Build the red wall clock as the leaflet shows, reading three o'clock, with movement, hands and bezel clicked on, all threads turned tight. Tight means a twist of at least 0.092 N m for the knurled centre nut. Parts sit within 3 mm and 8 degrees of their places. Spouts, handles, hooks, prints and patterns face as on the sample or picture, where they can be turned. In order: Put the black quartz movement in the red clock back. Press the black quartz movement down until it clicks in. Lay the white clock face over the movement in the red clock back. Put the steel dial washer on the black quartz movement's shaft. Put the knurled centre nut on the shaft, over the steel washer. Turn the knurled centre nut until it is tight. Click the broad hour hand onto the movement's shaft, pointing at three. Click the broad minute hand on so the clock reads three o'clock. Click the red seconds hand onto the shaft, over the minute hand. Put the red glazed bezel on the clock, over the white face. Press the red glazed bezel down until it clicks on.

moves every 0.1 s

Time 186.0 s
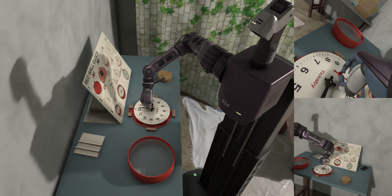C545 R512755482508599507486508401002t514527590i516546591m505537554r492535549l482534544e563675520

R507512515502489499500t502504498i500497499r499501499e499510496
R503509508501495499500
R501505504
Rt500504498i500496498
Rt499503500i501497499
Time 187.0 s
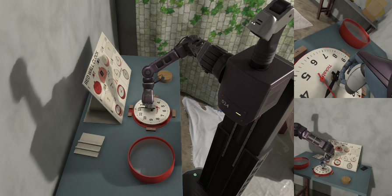C545 R513758485509599508493509401000t515534591i516543592m505536562r491534556l482532550e564678518

Rt500502499i501496498m500500499r500500498l501501499
Rm500500498l501501498
R501501502500500501500i500497498
R501501502500500503500t500499499i499502499l501500500
R502501503500501506500t500494500i499508500m500500501r500500501l500500501e513507498
R504502503500501510500t500492500i499511500m500500502r500500502e524513495
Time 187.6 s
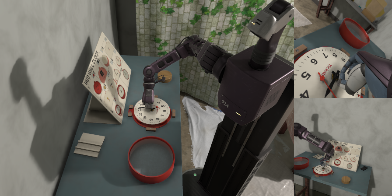C545 R513758485504600508492509401000t514532590i516545591m505536560r491534554l482533548e567679518

R505502504501501514500i499510500l500500502e533517492
R506502505502501517500t500495500i499506500e539521486
R506502505502502519500t500498500e542522481
R506502505501502519500e538517482
R506503505501502519500
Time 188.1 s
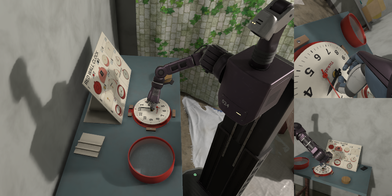C545 R515758487474596511487507401008t514525590i515554591m505536562r491534556l482533550e588689511

R506503506502502519500
R506503505502501519500
R506503505501501519500
R506503505501502519500
R506503505501502519500
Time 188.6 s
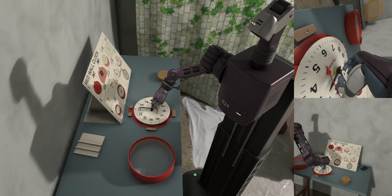C545 R517758489443581514482504402008t514525590i515554591m505536562r491534556l482533550e604694500

R506504505502502519500
R505504505502501517500
R505503504501501515500
R503502504501501511500
R502502503501500507500
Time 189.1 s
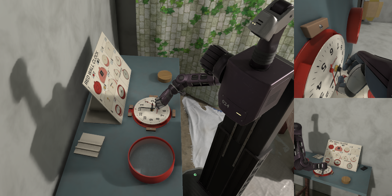C545 R519758491423562517478500402008t514525590i515554591m505536562r491534556l482533550e612702486

hold
hold
R501504502
R501507501
R500511501
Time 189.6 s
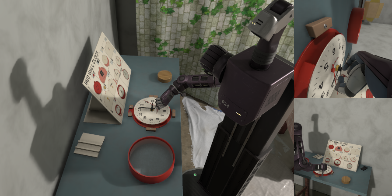C545 R519759491421559517479500402008t514525590i515554591m505536562r491534556l482533550e612703484

R500513501
R500512502
R500511502
R500509502
R500506501
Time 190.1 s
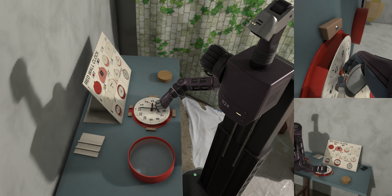C545 R519765491421559517479500402008t514525590i515554591m505536562r491534556l482533550e609706483

hold
hold
Rt501505500i501495500
hold
hold
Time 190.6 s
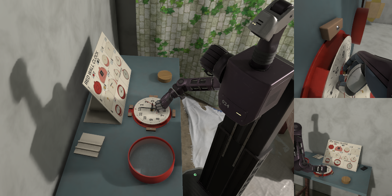C545 R519765491421559517479500402003t514528590i515552592m505536562r491534556l482533550e609706483

Ri500495500
Ri500495500
hold
Rt500499499i500498498r500500499
Rt501502498i501496497m500500498r500500497l500500498
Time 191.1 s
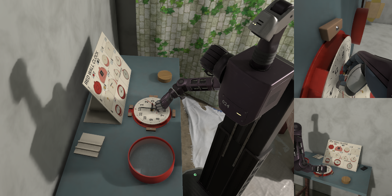C545 R519765490421559517479500402002t514529590i515550592m505536562r491534555l482533550e609706483

Rm500500497
Rt501504499i501495498
Rm500500497r500500498l501500498
Rm500500497r500500498
Rr500500498l501500498
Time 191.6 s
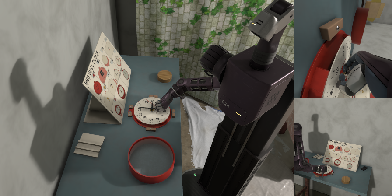C545 R519765491421559517479500402000t515530589i515548591m505536557r492534552l482533547e609706483

Rm500500497r500500498l500500498
R501501503
R501498503
R500492502t500502499i500497499m500501499r500501499l500501499
R500487501t500501500i500498500m500501500
R500483501m500500501
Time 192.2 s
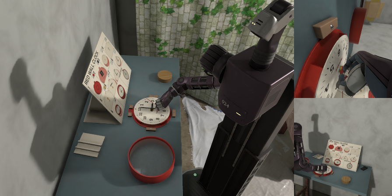C545 R519761491421559517479500402001t515529590i515548591m505537555r492534550l482534545e611704484

R501481502m500500502r500501500l500500501
R500485502t500503499i501497499r500501501
R500490502
R500496502
hold
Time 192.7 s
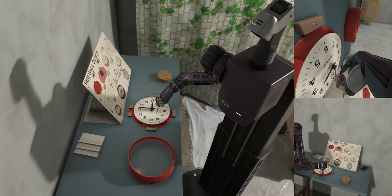C545 R519754491421559517479500402001t514529590i516548592m505537557r492535550l482534546e613701486

hold
Ri500498499m500500501
Rt500503501i500496500m500499506r500499505l501499504
R501501502
Rt500503501r500499504
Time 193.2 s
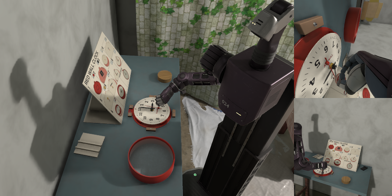C545 R519754491421559517479500402000t515533590i516544591m506536560r492534553l482533548e613701486

Rt500504500i500499500
Rt500502499i500497499m500501500
Rt500502498m500500498r500500498l500500498
Ri501496498m500500497
Rm500500498
R501502502499500498500t500501499i500500499
R501502501499499495500t500497500i499506500m500500501r500500501l500500501
R501502501499498491500t500493500i498509500m500500502r500500502
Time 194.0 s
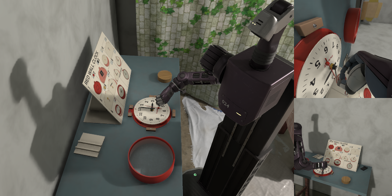C545 R519754491422561517479500402000t514533590i516543591m506536560r492534553l482533548e613700487

R501503501498498487500i499509500
R502504500497497484500m500500502l500500501
R502505500497496482500
R502505500497496481500e482491523
R502505500497497480500e480495518
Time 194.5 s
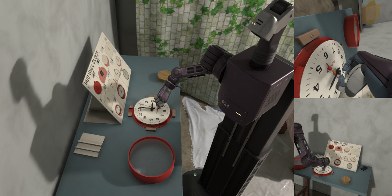C545 R521757490443582510485501401005t514527590i515553591m506536562r492534555l482533550e607693500

R501504500496497480500e477495518
R501504500496497481500e475497516
R501505500497497483500e477502509
R501504500498497485500e479503507
R502503501498498488500
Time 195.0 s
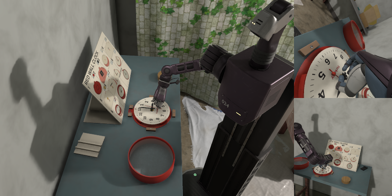C545 R522759489473596503491501400006t514527590i515553591m506536563r492534555l482533550e595693506

R501503501498499492500
R500502501499499496500
hold
hold
R501504502t500501500
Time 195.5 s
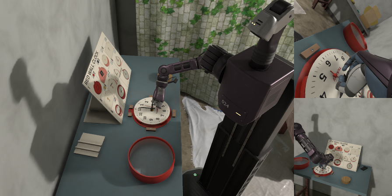C545 R523759488481598502492500400006t514527590i515553591m506536563r492534555l482533550e592692508

R501508502t500503499i500498499m500500499r500500499
R500511502t500501500i499500500m499500500r500500501
R500512502499500501500t500503499i500498499m500500499r500500499
R500509502m500500498r500500498l500500498
R501506501m500500497
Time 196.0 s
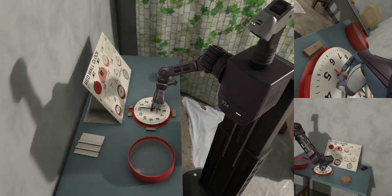C545 R523764489480598501492499400002t514529589i515551591m505536561r492534555l482533549e591695506

R501504501i500499500r500500497
Rm500500498l501501498
Ri500499500m500500498r500501498
Rt500502501i500496501m500500503r500500503l500500503
Rt500503501
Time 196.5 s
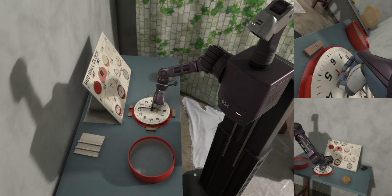C545 R523764488480598501492499400000t514531589i515549591m505536560r492534553l482533548e591695506

Rt500503501i500496501l500499503
Rt500503501i500495500
Rt500499500i500499499
Rt501501499i501498498m500500499r500500499l500500499
R500502502m500500498r500500498l500500498
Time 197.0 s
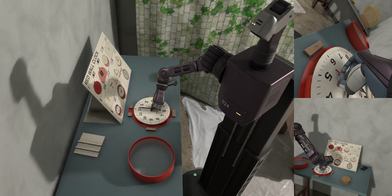C545 R523764488480598501492499400000t514532590i516546591m505536561r492534555l482533550e591695506

Rt501503498i501498499
Rt500503499i500498500m500500498r500500498l501500498
Rm500500498r500500498
Rl500501498
Rm500501498r500501499
R500501502
R500501502500501500500
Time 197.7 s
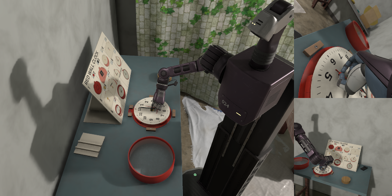C545 R523764488480598501492499400000t514532590i516546592m505537558r492534551l482534546e591695506

R501500504500502500500
R503499506500503500500
R504500508500505500500
R505501510500507500500
R506501512500508500500
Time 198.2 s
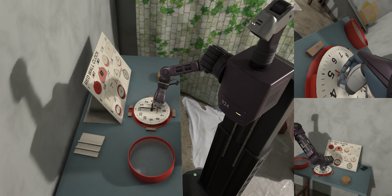C545 R525764491480598503485500401000t514532590i516546592m505537557r492535551l482534546e594694506

R506501513500509500500
R506502512501509500500
R505502510502507499500
R504501508504506497500
R502501506506505495500
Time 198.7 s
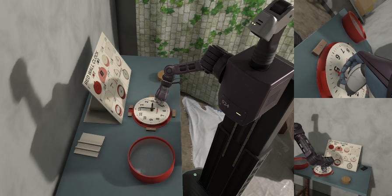C545 R527764496483598509471503404000t514532590i516546592m505537557r492535551l482534546e598693505

R501502503508503494500
R500502502510502492500e495500502
R499501502511502491500e494505498
R499501501510502491500
R500502501510501492500
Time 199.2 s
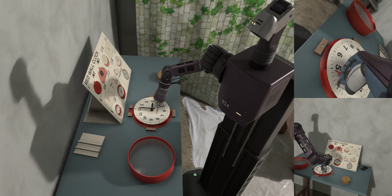C545 R528764497497596527468525408000t514532590i516546592m505537557r492535551l482534546e596693506

R500502501510501492500
R500502502511502491500
R500502501510502491500e483500506
R500502501510501492500
R500502502509501493500
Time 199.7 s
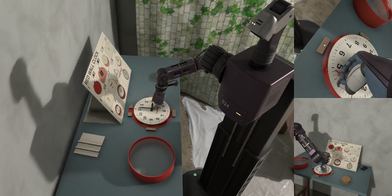C545 R528764498512588545471547416000t514532590i516546592m505537557r492535551l482534546e589692509

R500501502507501495500e486500504
R500501502505501496500
Re491498503
hold
Rt501503498
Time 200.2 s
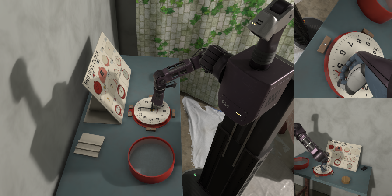C545 R528764498518584552473555421000t514532590i516546592m505537557r492535551l482534546e585691511

hold
hold
R501502502499500500500
R501503502498500501500
R501503502498500501500
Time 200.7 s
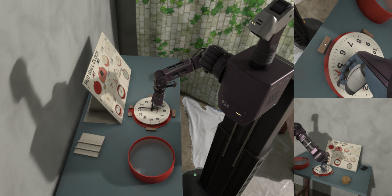C545 R528764498517585550473553420000t514532590i516546592m505537557r492535551l482534546e585691511

R501503502498500500500
R500503502498500500500
Rt501502499
R501502501t500501500i500499500
Rt500499500i500502500
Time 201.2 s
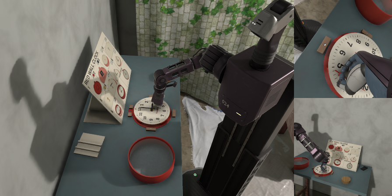C545 R528764498517586548472551419000t514532590i516546592m505537557r492535551l482534546e585691511

R500501500t500497500i500504500
R500500499t500495500i499506500
R499500498t500496500
R499500498t500496500i499507501m500500501
R499498499497500501500t500496500i499508500m500500502r500500502l500500501
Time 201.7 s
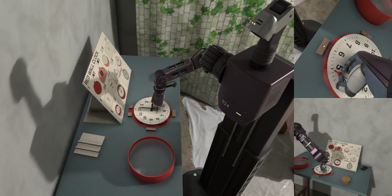C545 R528764497517586548472551419004t514527591i515550591m505537557r492535551l482534546e585691510

R499496500493499502500i499507500r500499502
R501496502488498504500i499503500m500499504r500499503
R502497504485498505500i500499500l500500501
R501497505483497506500r500500502l500499503
R501498506482497506500
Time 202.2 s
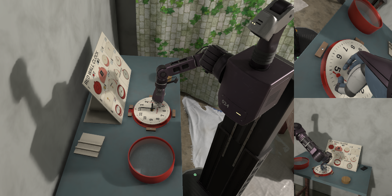C545 R528762496511594532472534410010t514524590i514556592m505536562r492534554l482534547e589689511

R501499506481496505500
R501499505482496505500
R501499504486497505500
R501500504490498504500
R501501503494499501500
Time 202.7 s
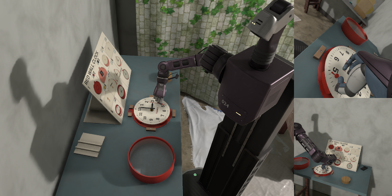C545 R528760497500600501477501403010t514524590i514555592m505536562r492534555l482533550e590691510

hold
R499501502500500500500
hold
hold
hold
R501505501t500501499i500498499
